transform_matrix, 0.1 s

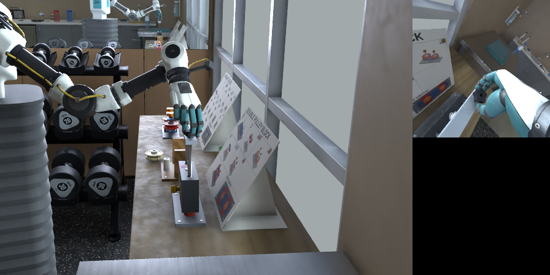R 511 -538 271, 0 0 -100, -2 -100 0, 29, tips 6 25 123, 28 67 126, 7 71 126, -10 43 56, -22 42 51. Base. Camera 59 -1771 661, 36 88 -30, 93 -37 2
matrix: 1.000 -0.019 0.002 0.511 -0.019 -1.000 -0.001 -0.538 0.002 0.001 -1.000 0.271; gripper: 0.029; thumb: 0.006 0.025 0.123; index: 0.028 0.067 0.126; middle: 0.007 0.071 0.126; ring: -0.010 0.043 0.056; little: -0.022 0.042 0.051
base: 0.000 0.000 0.000

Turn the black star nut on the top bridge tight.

matrix: 1.000 -0.016 -0.003 0.509 -0.016 -1.000 0.000 -0.541 -0.003 0.000 -1.000 0.271; gripper: 0.053; thumb: 0.013 0.014 0.124; index: 0.026 0.083 0.125; middle: 0.006 0.082 0.126; ring: -0.010 0.041 0.062; little: -0.021 0.040 0.056
